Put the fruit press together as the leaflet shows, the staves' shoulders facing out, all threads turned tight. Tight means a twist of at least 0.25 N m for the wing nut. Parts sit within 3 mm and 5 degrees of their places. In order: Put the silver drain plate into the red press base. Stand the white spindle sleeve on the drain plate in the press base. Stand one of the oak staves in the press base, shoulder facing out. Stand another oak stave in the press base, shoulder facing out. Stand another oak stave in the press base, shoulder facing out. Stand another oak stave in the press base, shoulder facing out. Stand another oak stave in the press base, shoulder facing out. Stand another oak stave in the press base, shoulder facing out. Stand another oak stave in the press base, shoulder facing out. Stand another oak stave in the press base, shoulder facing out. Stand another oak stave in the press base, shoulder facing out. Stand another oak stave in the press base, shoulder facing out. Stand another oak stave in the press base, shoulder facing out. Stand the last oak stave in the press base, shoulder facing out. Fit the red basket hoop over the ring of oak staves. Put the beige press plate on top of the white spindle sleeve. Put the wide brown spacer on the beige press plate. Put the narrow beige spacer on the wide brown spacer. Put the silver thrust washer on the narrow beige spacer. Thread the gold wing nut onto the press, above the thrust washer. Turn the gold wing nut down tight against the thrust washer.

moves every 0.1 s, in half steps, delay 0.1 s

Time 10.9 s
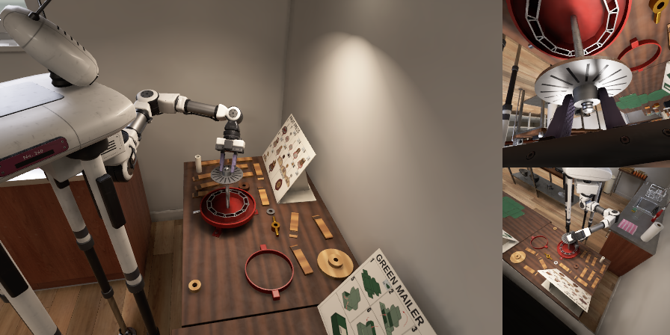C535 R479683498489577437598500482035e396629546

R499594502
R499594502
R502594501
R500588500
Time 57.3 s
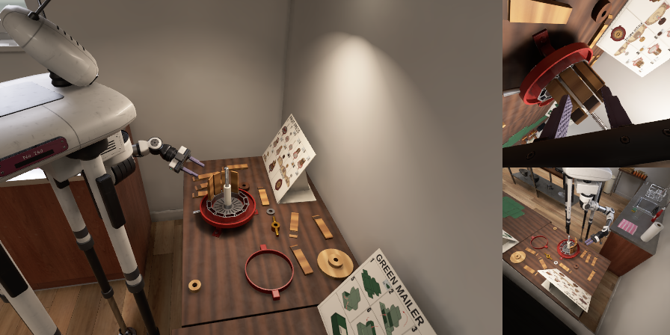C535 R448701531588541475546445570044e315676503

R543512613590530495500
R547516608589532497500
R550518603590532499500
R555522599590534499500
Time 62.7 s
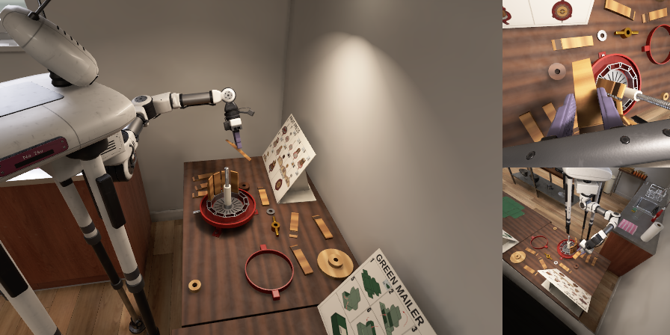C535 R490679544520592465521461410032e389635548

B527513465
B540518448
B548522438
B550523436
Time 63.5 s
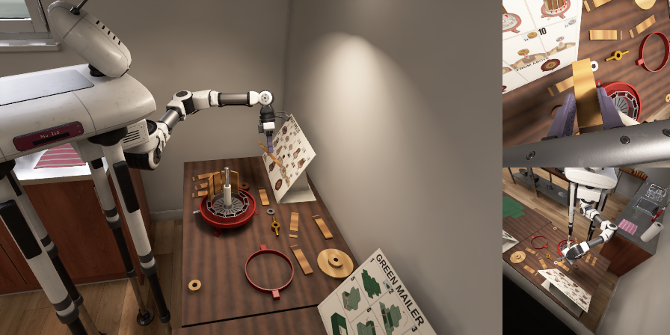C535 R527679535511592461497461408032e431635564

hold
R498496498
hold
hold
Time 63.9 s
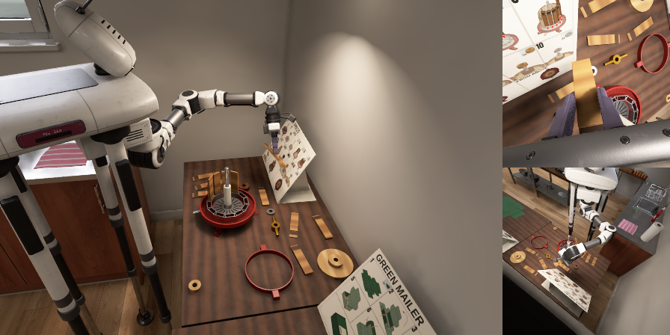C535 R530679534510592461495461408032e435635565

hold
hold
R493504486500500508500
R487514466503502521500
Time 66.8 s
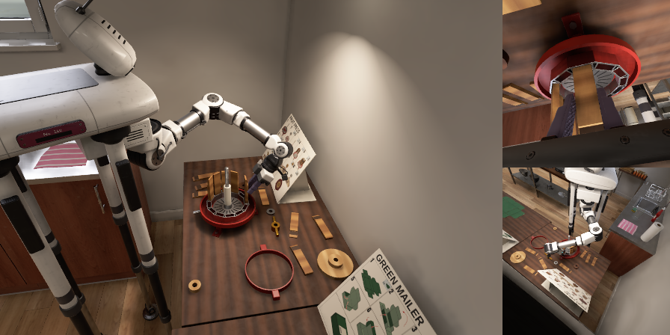C535 R501707502441580490517500401032e461633552

R500512500
hold
R500500500
hold
R500500500500500500510
R500500500500500500504
R502498500
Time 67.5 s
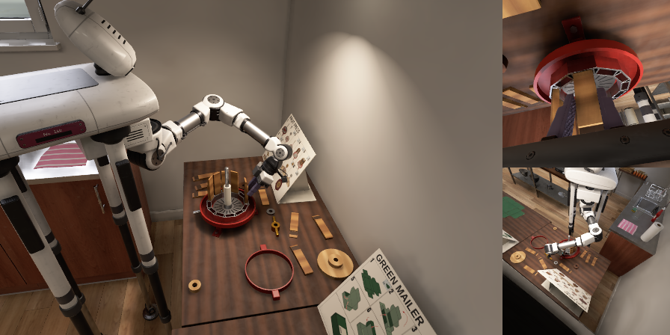C535 R501709502442580490517500401032e462635552

R516492504
R532486505
R540478505
R538474505
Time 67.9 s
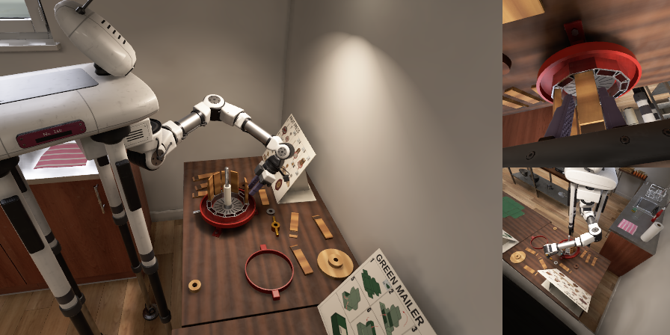C535 R504708503442581490517500401036e463634551

R536474506500510498500
R538476505501524496500
R549478499500548490500e542460452
R561482494499572485508e551454438
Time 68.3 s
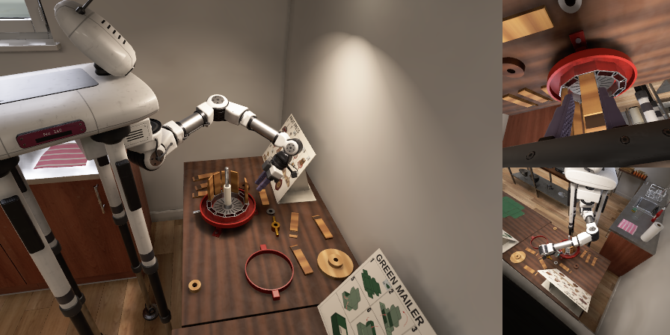C535 R512702504442581494510500400036e468633547

R570490483501588486500
R574502474504594491500
R576514466505596495500
R573524459509596498500
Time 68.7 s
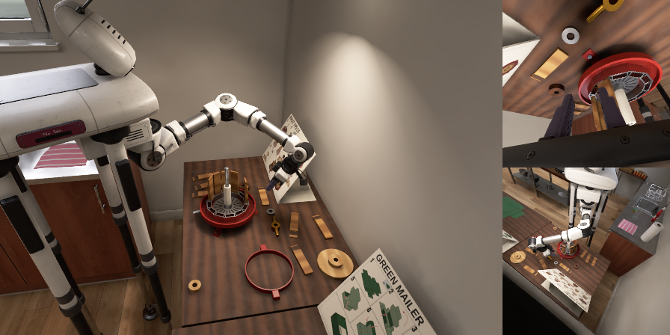C535 R525700501455585525454502411036e479627533

R570536455512594501500
R568544452516594504500
R567554452521592509500
R562562453524588510500
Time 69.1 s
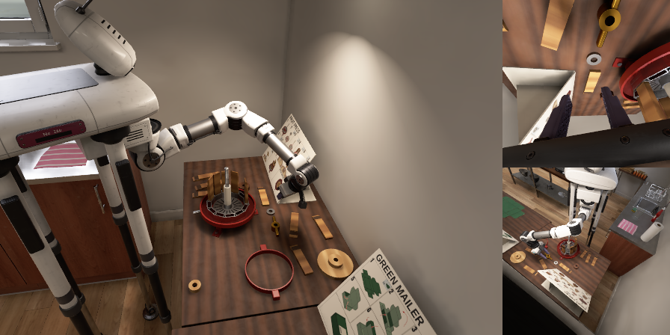C535 R540706492481582554409506459044e489629518

R550566462522574509500
R533564475519556508500
R515558487509532504500
R505546495
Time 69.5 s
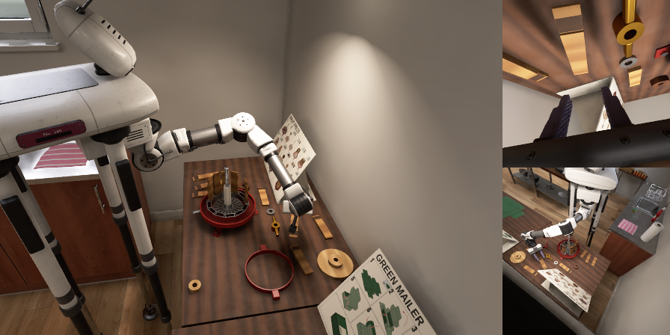C535 R551719484509571570401501511044e495635505

R502526500500502500500
R500510502
hold
hold
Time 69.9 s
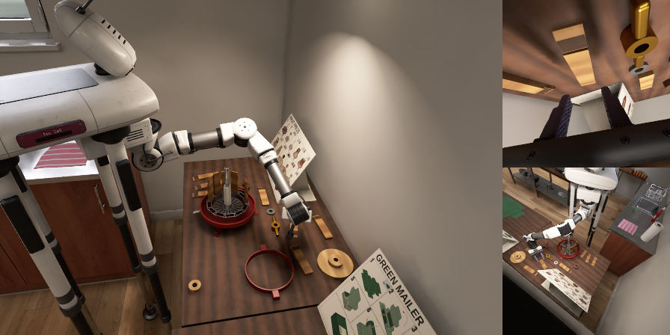C535 R552725484512570570401500517044e496638503

R500520500
R500540502
R500550502
R500542500
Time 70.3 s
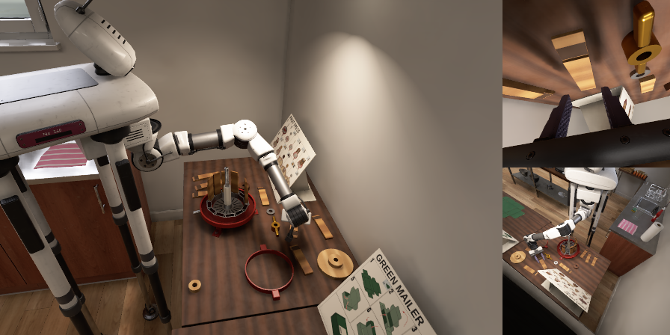C535 R551729484512570570401500517044e497641503

R500530500
R500518500500500500460
R500510500500500500460
R500504500500500500460
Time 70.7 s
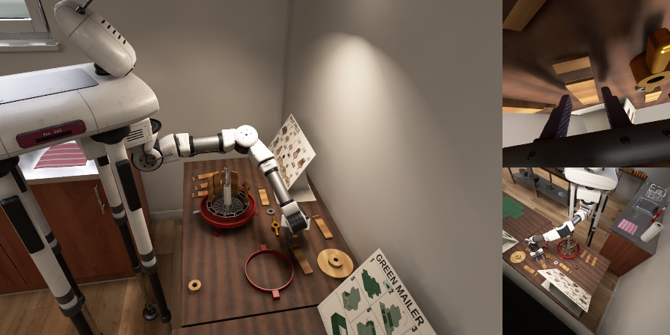C535 R551736484512570570401500517044e497645501

hold
R500500500498500500466
hold
hold
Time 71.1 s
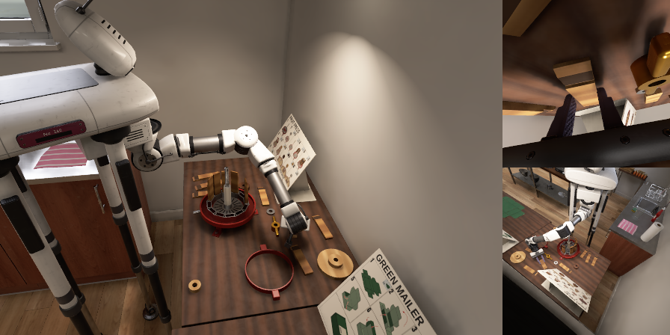C535 R551736484512570570401500517032e497645502

hold
hold
R500478500500500500500
R500454500
R497432503498498508500
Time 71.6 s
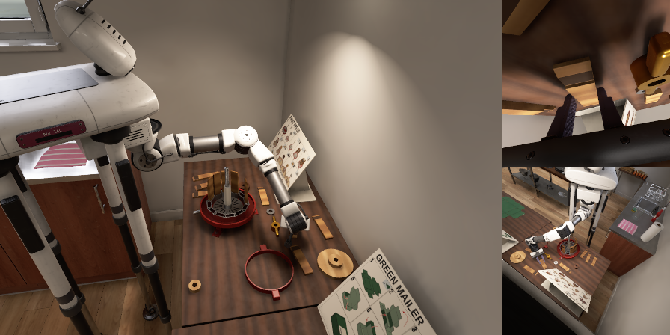C535 R551735484512571570401500517032e497645502

R488426509493496521500
R470420530482494543500
R453418551469494563500
R441422571455496570500
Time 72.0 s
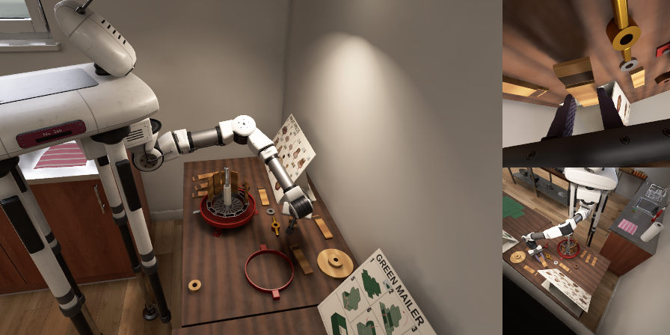C535 R549720486500575566402486515032e495636507

R436430582445498569500e452476592
R434440590435504561500e443478596
R432448589426508553500e436478592
R429456586419510539500e427488596
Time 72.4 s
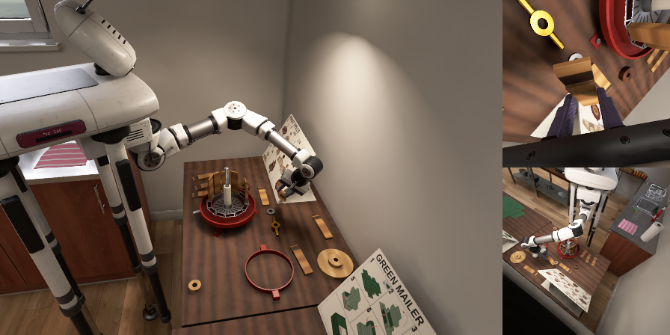C535 R536706502461585535417451528032e485630526

R424462581415510530500e418508598
R416464569412512517500e406510597
R410466551413514505500e397512591
R413472521421512494500
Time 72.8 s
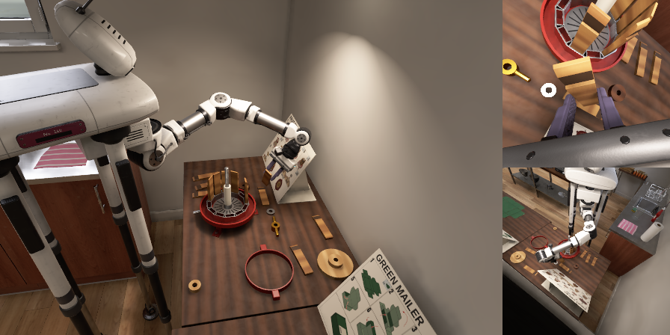C535 R520698518444582489431461562032e468629546

R421482494432510491500
R436494477457506492500
R448504469480504497500
R455510465e466498515
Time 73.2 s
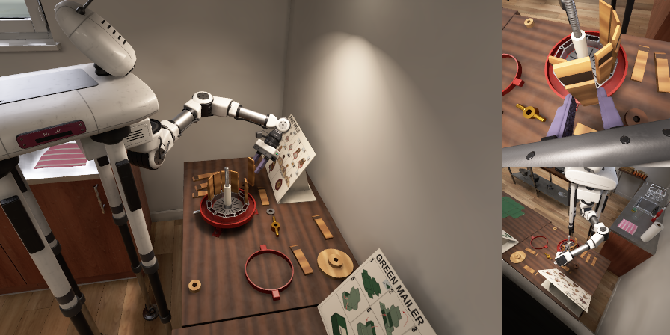C535 R504694519446572456435498576032e448635560

R461516466498500500500
R474522478
R488526489
hold
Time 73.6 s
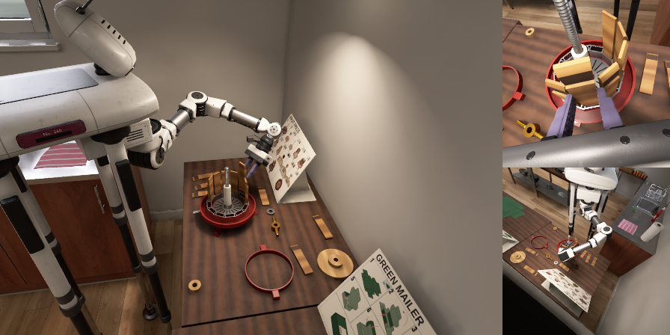C535 R496697513446571454436501577032e443635563

R500506500
R500500500
hold
R500502500
R500508500
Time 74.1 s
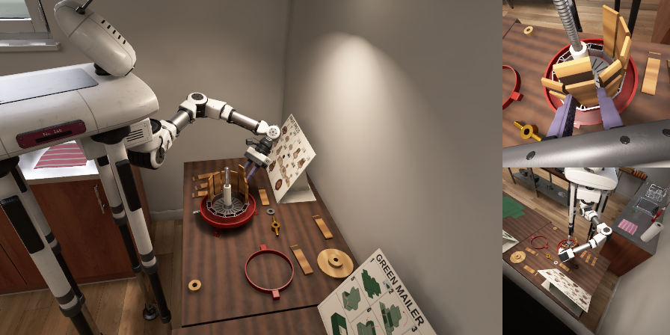C535 R496699512446571454436501577032e443637563

R500514500502500500500
R500522500
R500530500
R500534500
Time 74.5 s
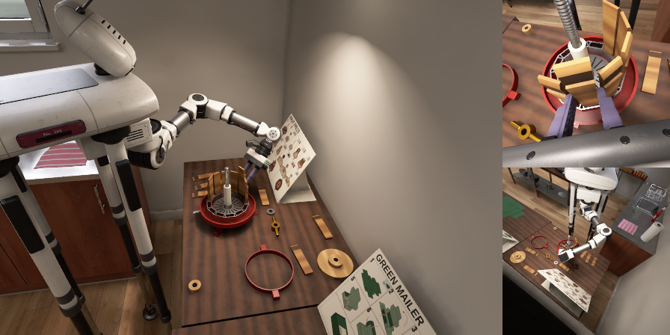C535 R496702512446571455436500577032e443638563

R500534498
R500528500
R500522500e504508499
R500512500e500500500
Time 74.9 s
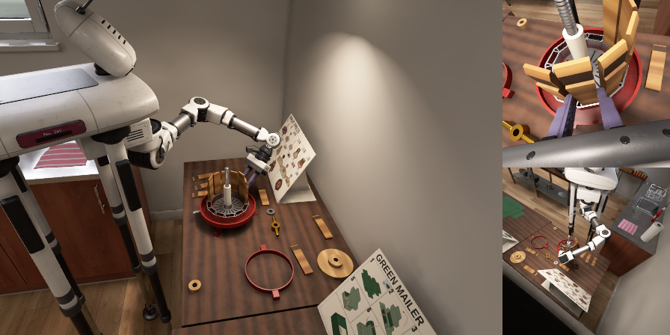C535 R496708512446571455436500577032e444642563

hold
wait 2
R500500500500500500510
R500500500500500500504
R507496506
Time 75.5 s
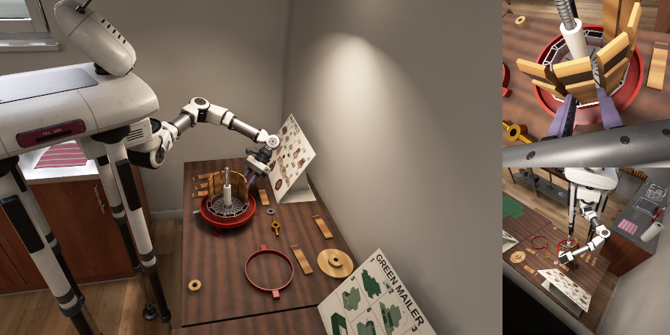C535 R496710512446571455436500577032e444642563

R517490514
R526484520
R528478523
R528474523500498500500
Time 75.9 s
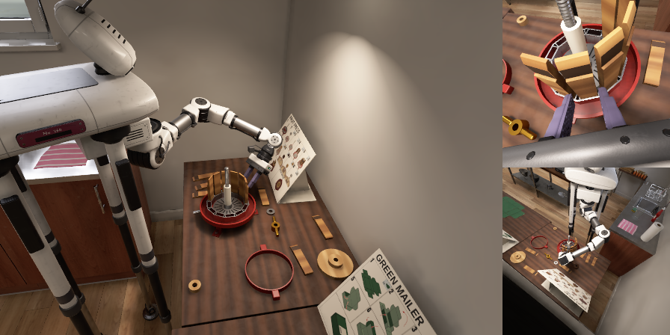C535 R499708515446571455436500577036e446642562

R527474525498492500500
R533482528496478501500
R541492538494456501500
R547510544491436502508e468520515
